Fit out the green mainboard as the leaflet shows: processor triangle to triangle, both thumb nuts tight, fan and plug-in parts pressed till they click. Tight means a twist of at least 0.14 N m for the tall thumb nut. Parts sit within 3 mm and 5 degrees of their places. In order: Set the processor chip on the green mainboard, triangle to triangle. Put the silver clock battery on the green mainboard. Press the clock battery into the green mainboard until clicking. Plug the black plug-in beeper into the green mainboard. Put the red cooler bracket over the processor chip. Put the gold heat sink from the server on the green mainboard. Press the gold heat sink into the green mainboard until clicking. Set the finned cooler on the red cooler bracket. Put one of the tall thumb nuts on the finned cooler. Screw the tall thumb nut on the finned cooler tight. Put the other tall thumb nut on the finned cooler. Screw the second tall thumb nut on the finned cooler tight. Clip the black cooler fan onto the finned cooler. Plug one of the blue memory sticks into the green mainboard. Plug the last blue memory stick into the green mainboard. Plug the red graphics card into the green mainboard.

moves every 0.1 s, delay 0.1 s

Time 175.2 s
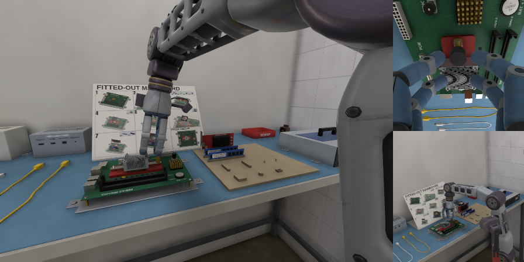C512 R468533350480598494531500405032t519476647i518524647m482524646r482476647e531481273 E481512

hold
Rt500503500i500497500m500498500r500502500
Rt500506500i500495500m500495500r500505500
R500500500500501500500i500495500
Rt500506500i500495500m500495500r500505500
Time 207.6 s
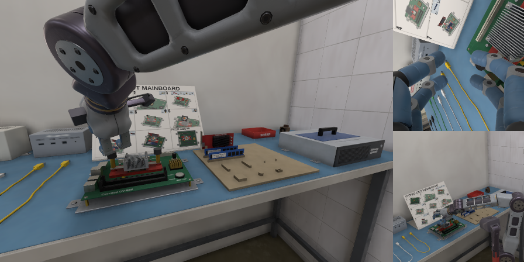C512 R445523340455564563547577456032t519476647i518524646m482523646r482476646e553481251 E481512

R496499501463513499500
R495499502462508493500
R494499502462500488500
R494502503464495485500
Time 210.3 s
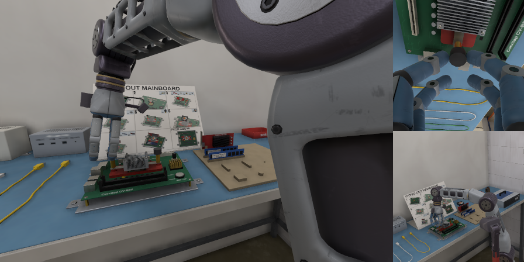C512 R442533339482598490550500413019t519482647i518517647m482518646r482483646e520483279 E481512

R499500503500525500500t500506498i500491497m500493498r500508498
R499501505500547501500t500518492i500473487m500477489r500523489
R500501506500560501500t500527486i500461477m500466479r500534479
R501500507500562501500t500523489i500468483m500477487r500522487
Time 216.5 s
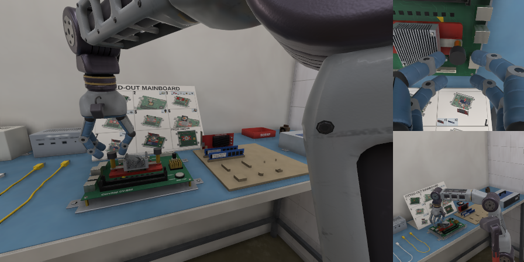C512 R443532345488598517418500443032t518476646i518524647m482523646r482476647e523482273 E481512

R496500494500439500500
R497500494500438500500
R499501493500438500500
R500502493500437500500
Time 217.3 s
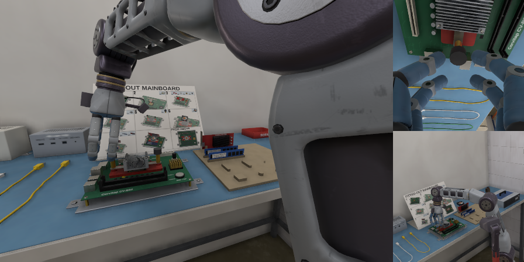C512 R441533339481598489551500414032t518476646i518524647m482523646r482476647e520483279 E481512

hold
Rt500499501i500499500
Rt500503501i500495500m500497501r500504500
R500500500500501500500t500506501i500494500m500494501r500505500
Ri500494500m500495500r500505500
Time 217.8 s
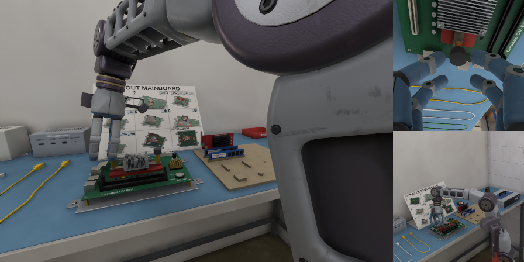C512 R441533339482598489551500414026t518479647i518521647m482521647r482479647e520483279 E481512

R500500500500501500500t500506500i500494500m500494500r500505500
R500500500500501500500t500505500i500495500m500495500r500505500
R500500501500505500500t500507497i500491497m500492497r500508497
R499501503500525500500t500516493i500478490m500479491r500520491
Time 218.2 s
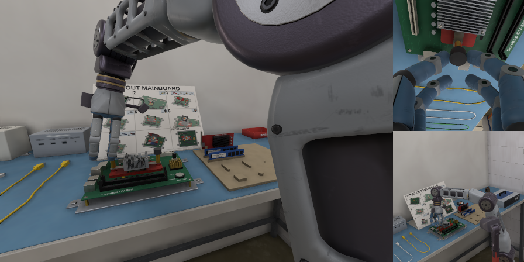C512 R441533340481598489548500413018t518483647i518517647m482515647r482485646e520483279 E481512

R499501506500548500500t500521489i500470484m500474485r500526486
R500500507500560500500t500517492i500474487m500483491r500516492
R501500507500562500500t501514493i500478490m500491495r500509496
R502500506501562500500t501513494i500480491m500492497r500508497
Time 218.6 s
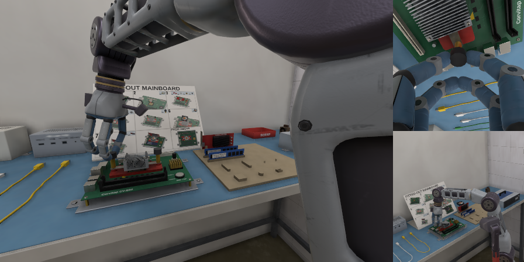C512 R441533343479598504478499402015t518484646i518516646m482505642r482494642e523482275 E481512

R504500506501562500500m500493497r500507497
R505500505500561500500t500516493i500478490m500490495r500510495
R506500504500561500500
R507500502500561500500
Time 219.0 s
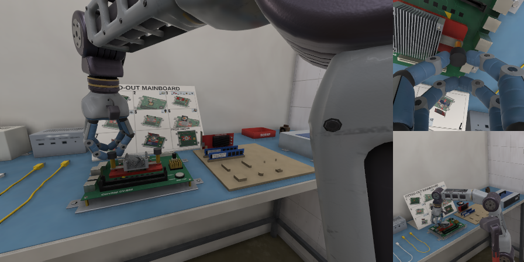C512 R443534345490598518412500452015t518484646i518516646m482505642r482494642e522482273 E481512

R507500501500562500500
R507499500500562500500
R507499498500563500500
R507500496500564500500
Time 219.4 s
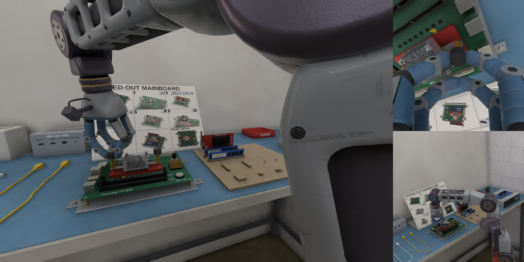C512 R447534345507598519406500534015t518484646i518516646m482505642r482494642e518483276 E481512

R506500495500565500500
R504499494500565500500
R502499493500565500500
R501499492500564500500
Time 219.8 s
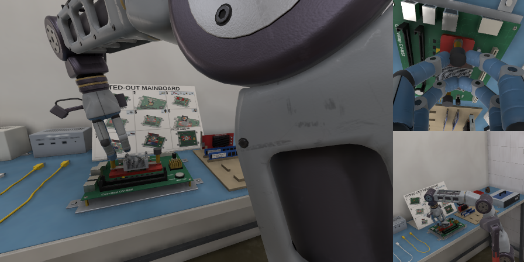C512 R449534343520598507468500595015t518484646i518515646m482505642r482494642e511485281 E481512

R499500492500564500500
R497500492500564501500
R496500493500565501500
R495499494500565501500
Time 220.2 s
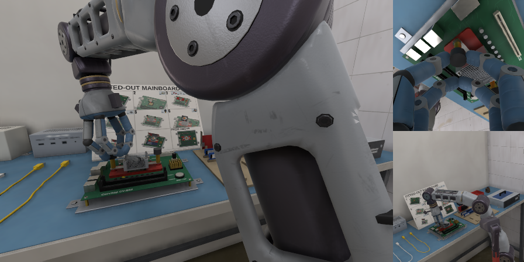C512 R449534339518598489553500585015t518484646i518516646m482505642r482494642e509487285 E481512

R493499495500565500500
R492500497500564501500
R492500498500564501500
R492500500500564501500
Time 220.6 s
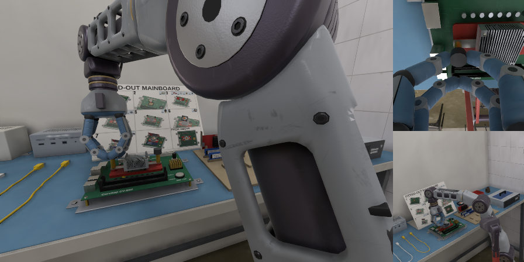C512 R446534337503598479599499512015t518484646i518516646m482505642r482494642e512486285 E481512

R492500502500564501500
R494499502500549501500
R497500502500526501500
R499500501
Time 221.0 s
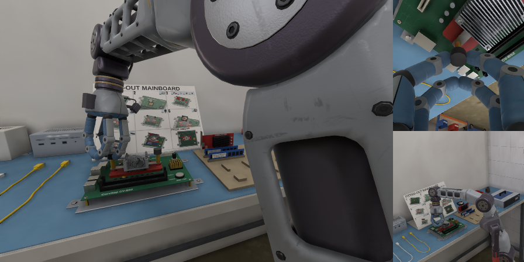C512 R443534338489598482586500449015t518485646i518516646m482505642r482494642e516484283 E481512

hold
hold
R500499500500499500500t500511496i500483493m500493497r500507497
R500498500t500503499i500495498m500498499r500502499
R500498500500499500500t500499500i500501500m500501500r500499500
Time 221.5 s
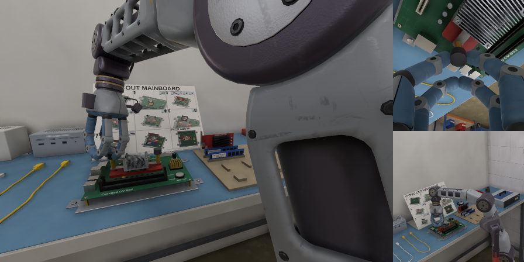C512 R443533338489598482586500448016t518484646i518517646m482506643r482494642e516484283 E481512

R501498500500495500500
R503498499500474499500t500499500m500501500r500499500
R505498499500452499500i500501500r500499500
R506499499500439500500t500497499i500503500m500503500r500497500
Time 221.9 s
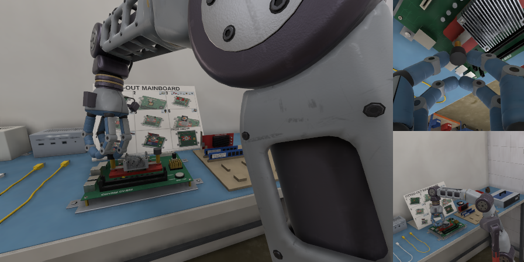C512 R444533338496598479598500479020t518482647i518519647m482508643r482492643e514486285 E481512

R508499501500436500500t500493500i500506500m500511502r500490502
R507499502500435500500t500494500m500513503r500488503
R506500503500435499500m500512503r500488503
R506500505500436499500i500501500m500508502r500492502
